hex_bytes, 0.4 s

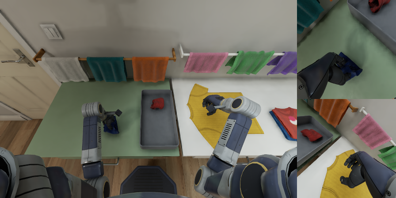R 324 586 339, 0 100 0, -9 0 100, 37, tips 15 21 124, 21 73 125, 4 73 125, -13 73 122, -28 76 109. L -223 690 278, 1 91 -41, 0 -41 -91, 8, tips 16 -38 123, 21 -60 125, 4 -61 124, -13 -57 122, -28 -58 109. Base. Head 0 55. Camera 1559, 0 82 57, 100 0 0

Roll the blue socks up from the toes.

7FB8018028008008009D08008008008008008008008008008008008008008008007FE73B7E44EA858776FFF800800800800800800800800800800800800800800800800800800800800
